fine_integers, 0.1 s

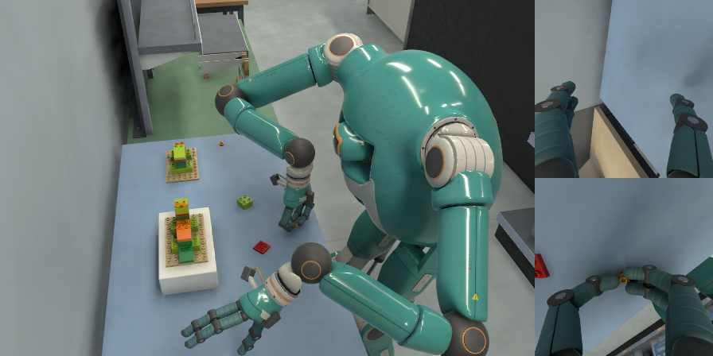R 281 -18 4, 1 0 -100, -82 -57 -1, 6, tips 0 -14 130, 12 8 131, -12 9 131. L 568 325 106, 76 1 -65, -65 -10 -76, 126, tips 0 75 145, 12 -74 147, -12 -74 147. Base. Camera 643 837 907, -25 -74 -63, -95 32 0
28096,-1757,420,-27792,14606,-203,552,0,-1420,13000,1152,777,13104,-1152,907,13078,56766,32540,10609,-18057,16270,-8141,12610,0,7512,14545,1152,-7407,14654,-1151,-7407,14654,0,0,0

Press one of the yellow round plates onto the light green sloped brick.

28110,-1757,386,-27790,14611,-205,332,0,-1270,12851,1151,695,12979,-1152,858,12930,56768,32538,10594,-18060,16268,-8147,12610,0,7516,14543,1151,-7410,14652,-1152,-7410,14652,-1,-4,0
